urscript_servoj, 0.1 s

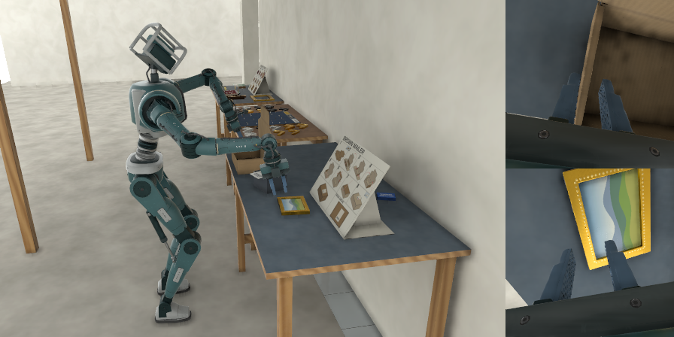R joints 51 63 -43 64 71 -80 -91, 515 -555 903, 20 -2 -98, 97 -9 20, 36. L joints 105 34 -120 117 66 -63 -90, 460 122 928, 39 -1 -92, -1 -100 0, 24. Torso joints 411. Base. Camera 170 -2069 1567, 15 93 -34, 99 -16 -2
servoj([0.8906, 1.1030, -0.7570, 1.1196, 1.2377, -1.4041, -1.5914]) # right
rq_move(173) # right
servoj([1.8272, 0.5964, -2.0923, 2.0441, 1.1584, -1.0987, -1.5726]) # left
rq_move(200) # left
set_torso([0.411])
set_base([0.000, 0.000, 0.0000])

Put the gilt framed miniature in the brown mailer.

servoj([0.8517, 1.0537, -0.7702, 1.0849, 1.2131, -1.3395, -1.5821]) # right
set_base([0.000, 0.000, 0.0001])
